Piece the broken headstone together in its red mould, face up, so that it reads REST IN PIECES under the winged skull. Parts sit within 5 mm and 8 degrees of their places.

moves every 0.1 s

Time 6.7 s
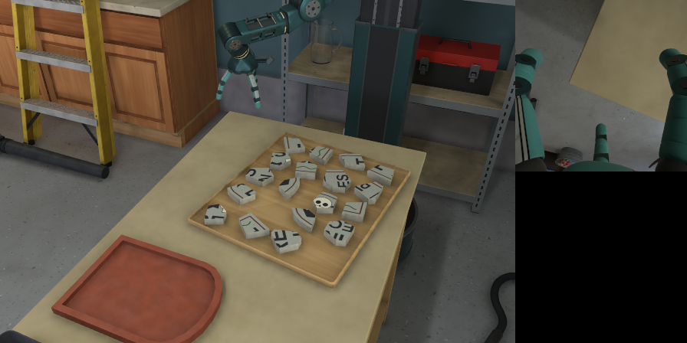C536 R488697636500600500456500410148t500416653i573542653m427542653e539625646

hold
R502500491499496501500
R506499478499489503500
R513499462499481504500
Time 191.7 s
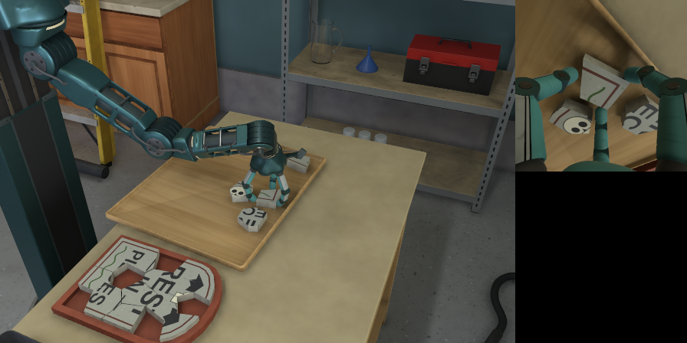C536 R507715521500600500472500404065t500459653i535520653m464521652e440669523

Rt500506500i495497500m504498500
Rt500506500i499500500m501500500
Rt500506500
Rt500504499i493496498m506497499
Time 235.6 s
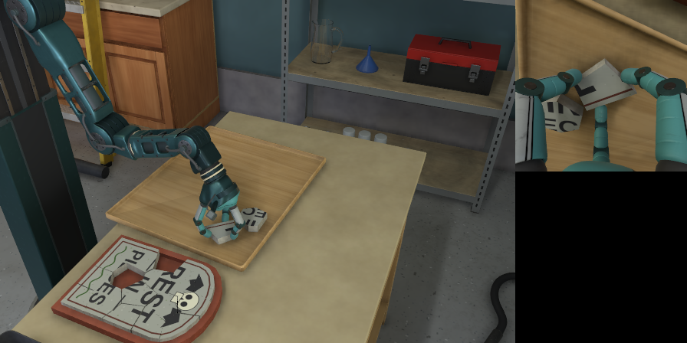C536 R477715487500600500421500561057t500464653i532519653m468519653e405668527

Rt500507498i492495497m509495497
Rt500511496i487492495m513492495
Rt500512497i487492496m514492496
R500497500t500511497m513492496
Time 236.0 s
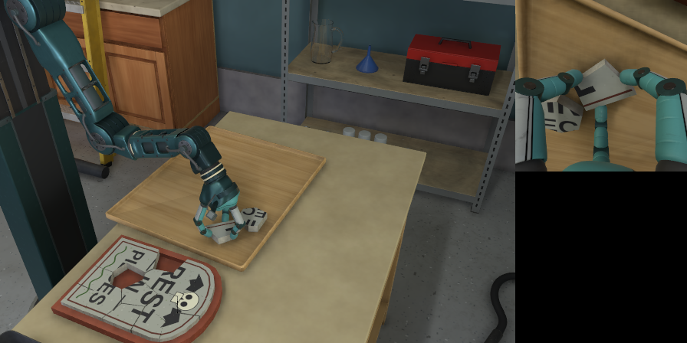C536 R477715487500600500421500561054t500465652i530518652m469518652e405668527

R499482499499501500500
R496467496499503500500
R481464482500513500500
R463471467501524500500
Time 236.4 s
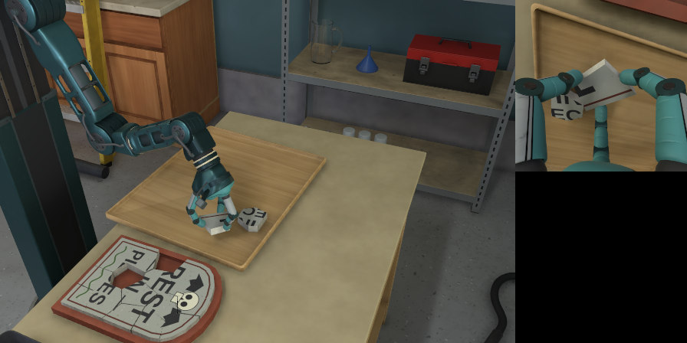C536 R472703483500600500429501571054t500465652i530518652m469518652e405667526

R452484457501532500500
R450495454500534501500
R454504458500531501500
R462509465500526501500
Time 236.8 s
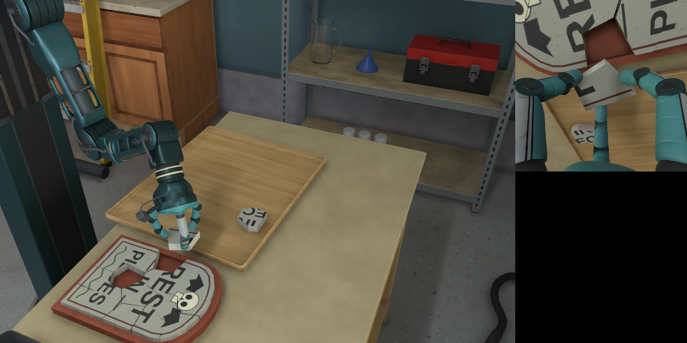C536 R452701465501600500468500595054t500465652i530518652m469518652e400668521

R473515476500519501500
R484517486499512501500
R493513494
R498505498
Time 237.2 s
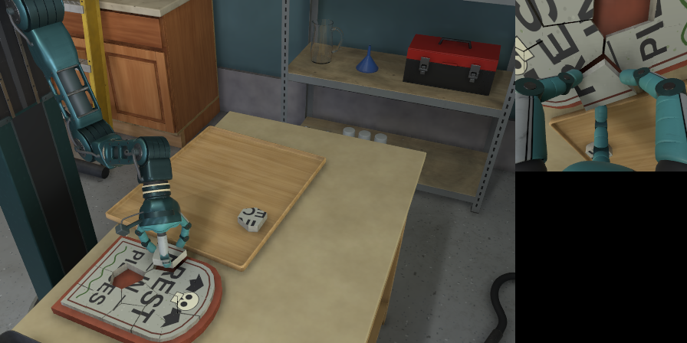C536 R446707460500600500482500598054t500465652i530518652m469518652e397668520

hold
hold
R500501499500500499500
R499503499
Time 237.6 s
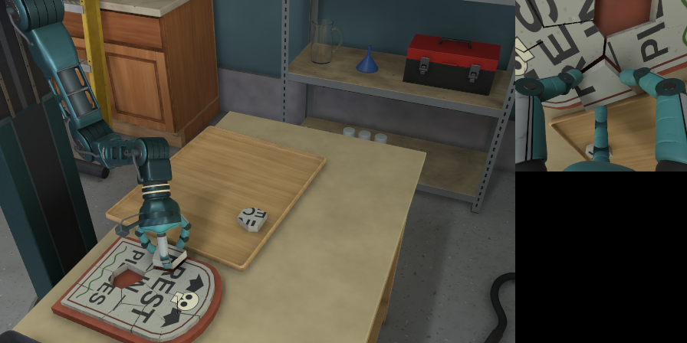C536 R446707459500600500482500598054t500465652i530518652m469518652e397669520

R499505499501499499500
R500506500
R500507500m513491495
R500507501499500500500
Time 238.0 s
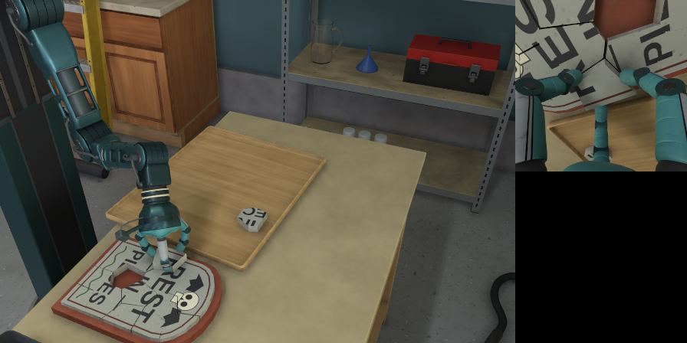C536 R446710459501600500481500598054t500465652i530518652m469518652e396669520

R500506501497500501500
R501504502495500502500m513491495
R501502501m513491495
R500502501m513491496
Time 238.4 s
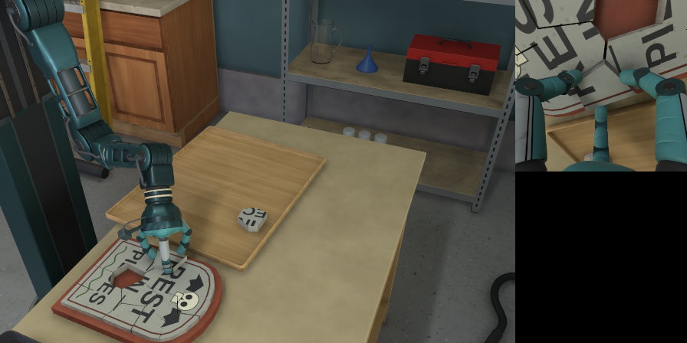C536 R446712459499600496481504598054t500465652i530518652m469518652e396670522

R500501500m513491496
Rm513491495
Rm513491495
Rm513491495
Rt500508498i491495498m510493497
Rt500503499i497498499m503498499
Rt500499500i501500500m499500500
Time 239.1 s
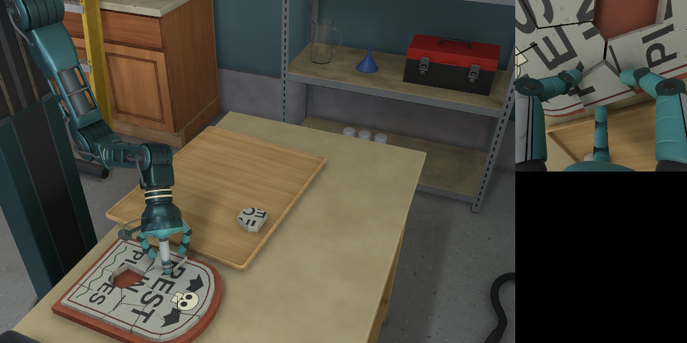C536 R446712459499600496481504598055t500464652i531518652m468518652e396670522

Rt500499500i501501500
Rt500498500i502501500m499501500
Rt500498500i503502500m498501500
Rt500496500i505503500m497502500
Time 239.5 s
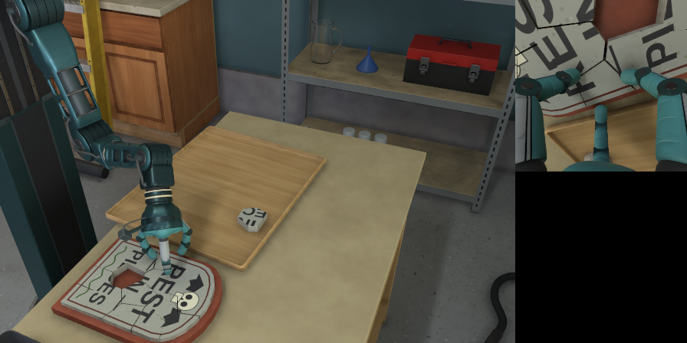C536 R446712459499600496481504598060t500462652i532519652m466519652e396670522

Rt500497500m498501500
Ri504502501
hold
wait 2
R504487503t500495500i508504500m495503500
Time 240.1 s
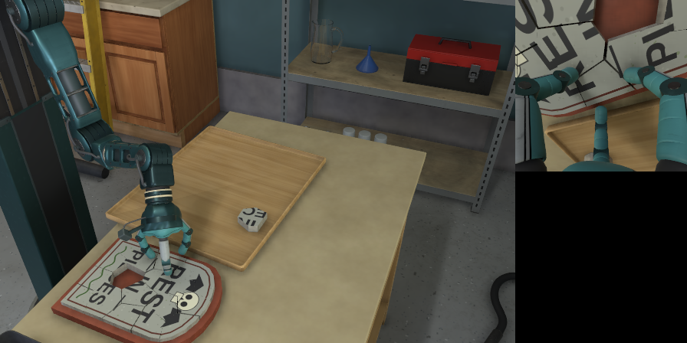C536 R446712459499600496481504598065t500459652i535520652m465520652e396670522

R510474508t500492500i512507500m493504500
R524470518501501499500i507504500m493504500
R536477529503501499500t500496500i502501500
R546486536503501500500
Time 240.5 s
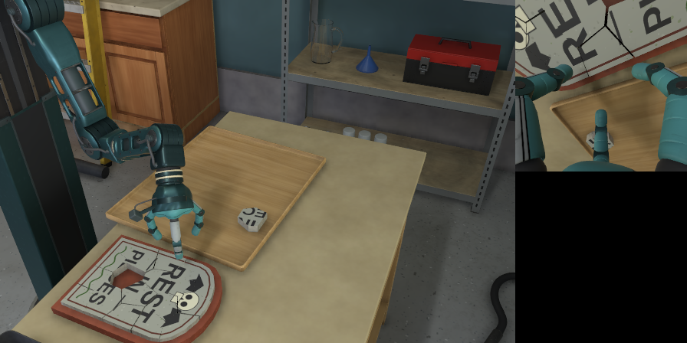C536 R455701466500600497482503598082t500452652i544526652m458524652e402667522

R550494540503502500500
R551499541502502500500
R550500540501503500500
R548501540500503500500
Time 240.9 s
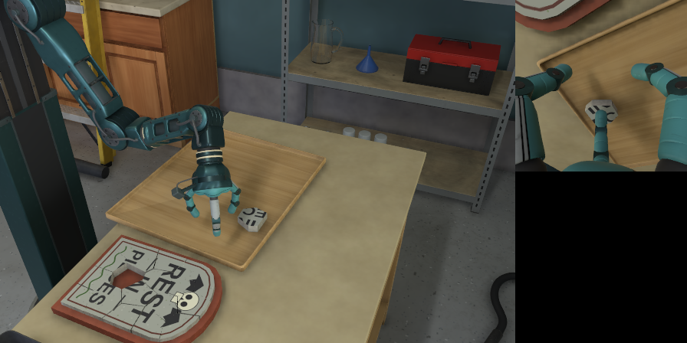C536 R476700483500600500485500599082t500451652i544525652m457525652e416662525

R545503538500504499500
R539508532500503499500
R533512526500503499500
R521515517
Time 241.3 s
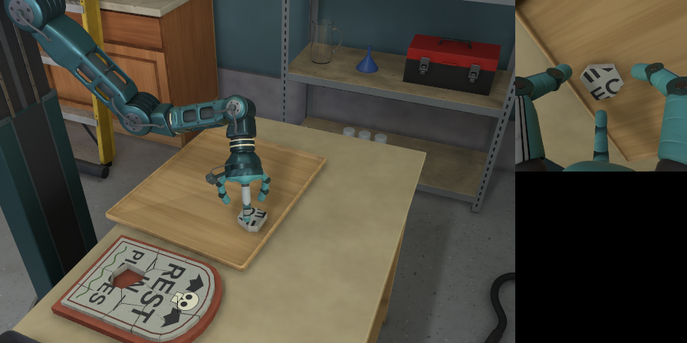C536 R493703497500600499490501599082t500451652i543525652m457525652e428654530

R512514509501501500500
R504509503
hold
hold
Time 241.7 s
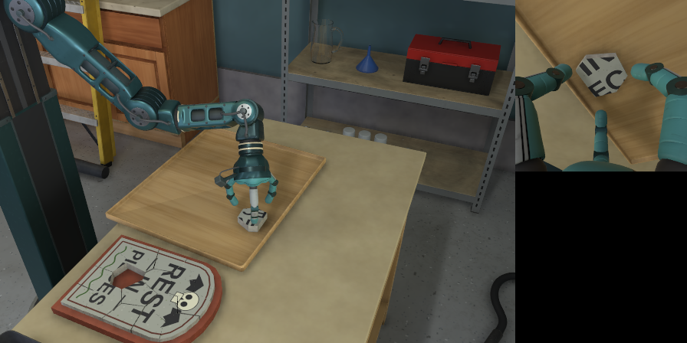C536 R496707500500600500491500600082t500451652i543525652m457525652e430652531

hold
R500507500
R500513501
R500516500499500500500
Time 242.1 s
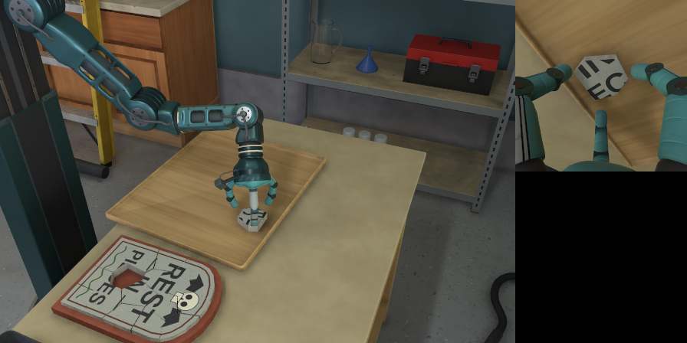C536 R496710500500600500491500600082t500451652i543525652m457525652e430652531

R500514500
R500510500
R500507500
R500504500
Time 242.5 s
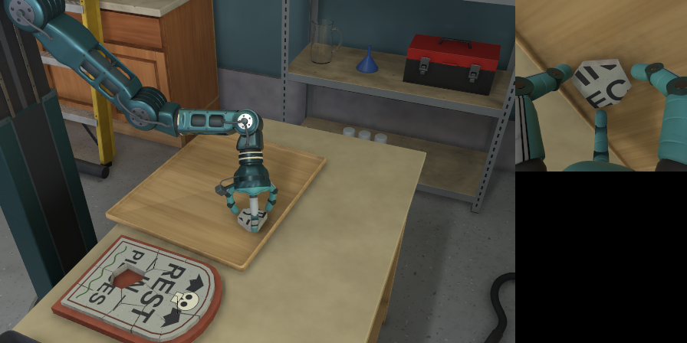C536 R496714500500600499491501600082t500451652i543525652m457525652e430652531

hold
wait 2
Rt500505500i496498500m504498500
hold
Rt500505500i496498500m504498500
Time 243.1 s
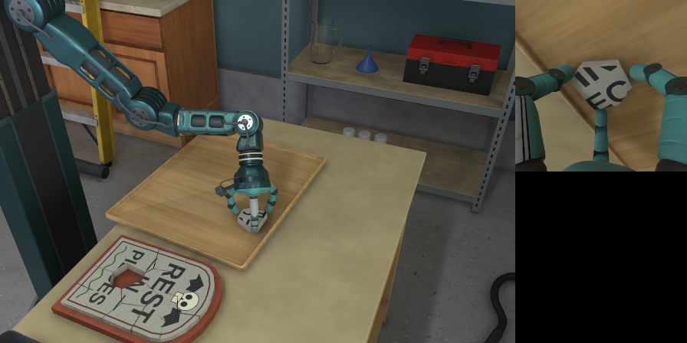C536 R496715500500600499491501600076t500454652i541524652m460523652e430652531

Rt500505500i496498500m504498500
Rt500505500i496498500m504498500
Rt500499500i496498500m500500501
Rt500502500m503498500
Rt500507498i492495498m509495498
Rt500513497i487493497m515491496
Ri487492497
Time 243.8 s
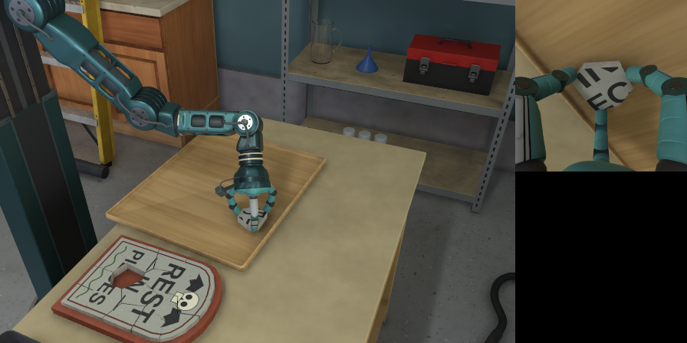C536 R496715500500600499491501600069t500458652i537521652m463521652e430652531

R499491500500501499500
R499475499500502499500
R494467495500512500500
R485470487501529500500m514491497
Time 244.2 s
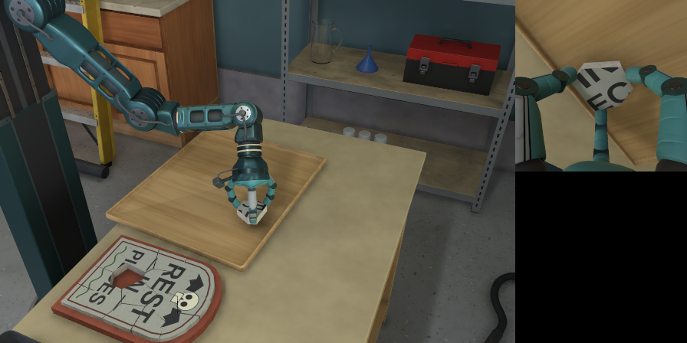C536 R495707499501600499498501600068t500458652i537521652m463521652e430652531

R478480481501543500500
R475488479501549501500
R483491472499549496500
R496491460497547488500
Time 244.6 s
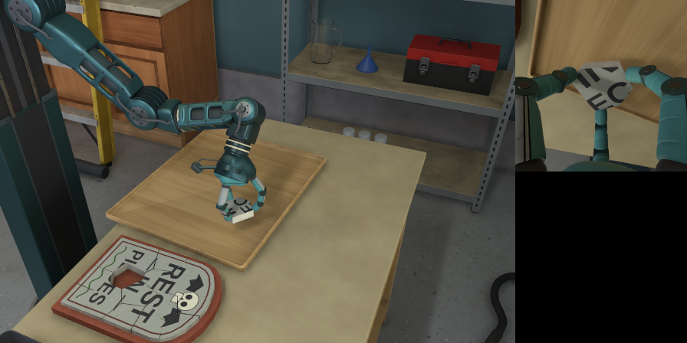C536 R487700490503600499559499581068t500458652i537521652m463521652e433648525

R506490452496545481500
R509489449497544478500
R508490452499544477500m513491496
R505491456502544476500m513491496
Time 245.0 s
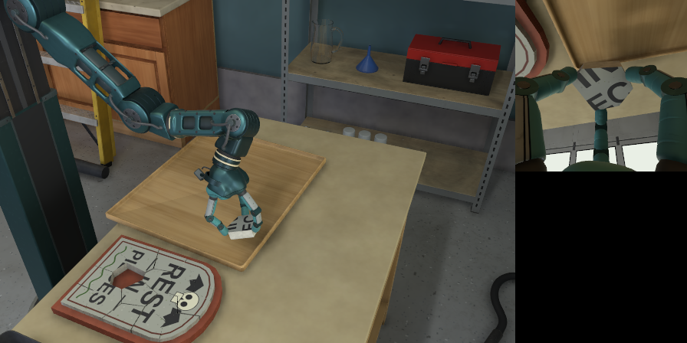C536 R491696470528595485593477530068t500458652i537521652m463521652e432644513

R501493462504544477500m513491496
R497494468507544478500m513491497
R493496473510545480500i488492497m513491497
R489498478513545482500i488492497m513491497
